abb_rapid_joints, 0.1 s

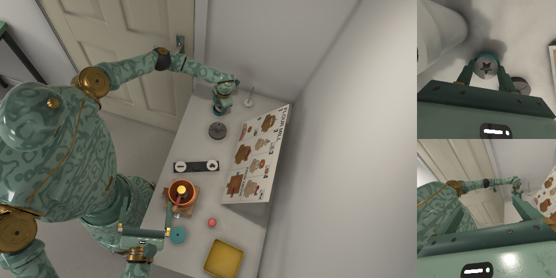R joints 48 38 -24 116 -74 80 -55, 373 -75 434, -23 97 -7, 96 21 -18, 110. L joints 53 60 -60 62 -130 89 16, 467 535 34, -2 0 -100, 69 -72 -1, 50. Torso joints 377. Base. Camera 535 -202 1260, -6 41 -91, 96 27 6
T_ROB_R: MoveAbsJ [48.5,38.3,-23.9,115.9,-74.3,80.0,-55.4], vmax, fine, tool0;
T_ROB_R: g_MoveTo 110.0;
T_ROB_L: MoveAbsJ [53.4,59.8,-60.1,61.5,-130.2,89.4,15.8], vmax, fine, tool0;
T_ROB_L: g_MoveTo 50.2;
Set_torso [376.6];
Set_base [0.0,0.0,0.0];

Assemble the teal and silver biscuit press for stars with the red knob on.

T_ROB_L: MoveAbsJ [53.4,59.7,-60.1,61.3,-130.2,89.4,15.6], vmax, fine, tool0;
T_ROB_L: g_MoveTo 62.2;
Set_base [0.1,0.0,0.0];
